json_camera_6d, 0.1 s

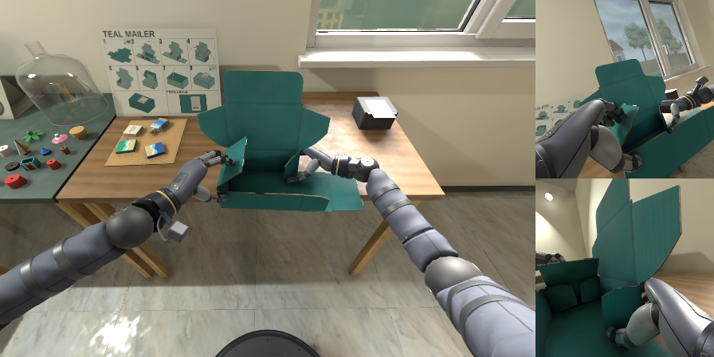R 55 -29 681, -85 46 27, -43 -89 16, 57, tips 22 11 125, 20 84 125, 4 83 125, -13 77 122, -27 80 110. L -102 3 551, 57 9 82, -18 98 2, 69, tips 15 -4 124, 21 -89 125, 4 -88 125, -13 -89 121, -27 -91 109. Base. Head 0 49. Camera 1300, 0 -66 -75
{"right": {"position": [0.055, -0.029, 0.681], "rotation": [-0.314, -0.019, -0.949, -0.430, -0.889, 0.160], "gripper": 0.057, "thumb": [0.022, 0.011, 0.125], "index": [0.020, 0.084, 0.125], "middle": [0.004, 0.083, 0.125], "ring": [-0.013, 0.077, 0.122], "little": [-0.027, 0.080, 0.110]}, "left": {"position": [-0.102, 0.003, 0.551], "rotation": [0.803, 0.157, -0.575, -0.178, 0.984, 0.020], "gripper": 0.069, "thumb": [0.015, -0.004, 0.124], "index": [0.021, -0.089, 0.125], "middle": [0.004, -0.088, 0.125], "ring": [-0.013, -0.089, 0.121], "little": [-0.027, -0.091, 0.109]}, "base": [0.000, 0.000, 0.000], "head": [0.000, 0.851]}

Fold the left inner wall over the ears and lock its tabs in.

{"right": {"position": [0.054, -0.026, 0.683], "rotation": [-0.315, -0.008, -0.949, -0.435, -0.888, 0.152], "gripper": 0.059, "thumb": [0.015, 0.009, 0.124], "index": [0.021, 0.082, 0.125], "middle": [0.004, 0.083, 0.125], "ring": [-0.013, 0.077, 0.122], "little": [-0.027, 0.080, 0.109]}, "left": {"position": [-0.099, 0.002, 0.555], "rotation": [0.803, 0.188, -0.566, -0.255, 0.966, -0.041], "gripper": 0.067, "thumb": [0.015, -0.006, 0.124], "index": [0.021, -0.088, 0.125], "middle": [0.004, -0.088, 0.125], "ring": [-0.013, -0.089, 0.121], "little": [-0.027, -0.091, 0.109]}, "base": [0.000, 0.000, 0.000], "head": [0.001, 0.851]}
